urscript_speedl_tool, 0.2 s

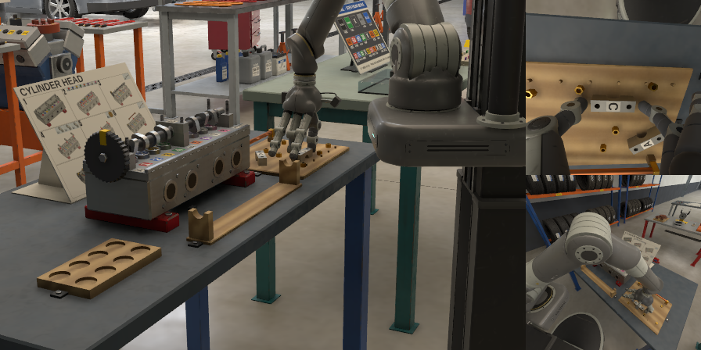R 102 573 2158, -2 100 -4, -46 -5 -88, 88, tips 0 -57 176, 30 125 157, 0 54 178, -30 125 157. Base. Camera 614, 0 29 96, 100 1 0

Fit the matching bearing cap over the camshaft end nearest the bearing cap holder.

speedl(in_tool([0.000, 0.000, 0.000, 0.00, 0.00, 0.00]), a=5)
rq_move(124)
set_thumb([0.000, 0.023, 0.000])
set_index([0.000, 0.000, 0.000])
set_middle([0.000, -0.023, 0.000])
set_ring([0.000, 0.000, 0.000])
set_base([0.000, 0.000, 0.00])
